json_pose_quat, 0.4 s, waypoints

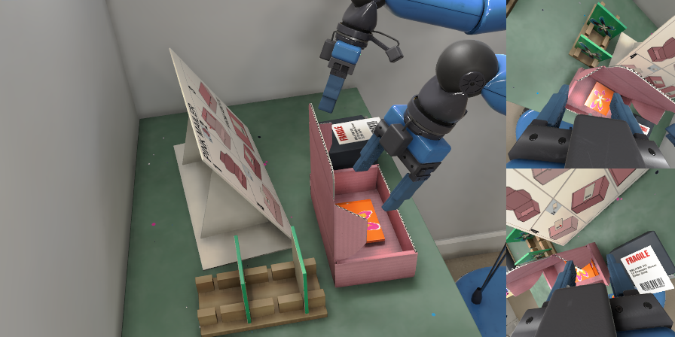R 566 -169 205, 40 22 -89, -28 -90 -34, 53. L 548 121 236, 45 -9 -89, 32 -91 26, 71. Base. Camera 750 745 815, -1 -77 -64, -99 10 -10
{"right": {"position": [0.566, -0.169, 0.205], "rotation": [0.147, -0.956, 0.174, -0.183], "gripper": 0.053}, "left": {"position": [0.548, 0.121, 0.236], "rotation": [0.092, 0.953, 0.190, 0.220], "gripper": 0.071}, "base": [0.000, 0.000, 0.000]}

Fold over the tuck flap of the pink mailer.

{"right": {"position": [0.590, -0.182, 0.195], "rotation": [0.189, -0.947, 0.255, -0.057]}, "left": {"position": [0.551, 0.096, 0.256], "rotation": [0.088, 0.926, 0.328, 0.165], "gripper": 0.009}}
